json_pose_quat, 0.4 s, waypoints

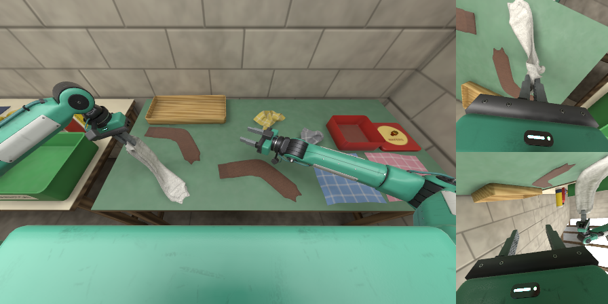R 574 -79 167, 52 84 -15, -85 52 -1, 59. L 491 373 209, 4 -20 -98, -22 95 -21, 8. Base. Head 0 54. Camera 127 1 661, 58 0 -81, 0 -100 0
{"right": {"position": [0.574, -0.079, 0.167], "rotation": [0.569, -0.374, 0.661, 0.315], "gripper": 0.059}, "left": {"position": [0.491, 0.373, 0.209], "rotation": [0.011, -0.111, 0.988, -0.103], "gripper": 0.008}, "base": [0.000, 0.000, 0.000], "head": [0.002, 0.948]}

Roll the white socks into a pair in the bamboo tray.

{"left": {"position": [0.494, 0.338, 0.261], "rotation": [0.019, -0.149, 0.980, -0.128], "gripper": 0.005}}
